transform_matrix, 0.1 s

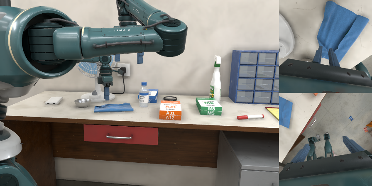R 380 -172 395, 0 0 -100, 0 -100 0, 110. L 548 171 161, 0 0 -100, -47 -88 0, 22. Base. Camera -247 -827 469, 71 67 -22, 69 -72 1
right matrix: 1.000 0.000 0.000 0.380 0.000 -1.000 -0.001 -0.172 0.000 0.001 -1.000 0.395; gripper: 0.110
left matrix: 0.884 -0.467 -0.001 0.548 -0.467 -0.884 -0.003 0.171 0.000 0.003 -1.000 0.161; gripper: 0.022
base: 0.000 0.000 0.000

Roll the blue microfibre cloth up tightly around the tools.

left matrix: 0.980 -0.197 -0.001 0.544 -0.197 -0.980 -0.003 0.175 0.000 0.003 -1.000 0.154
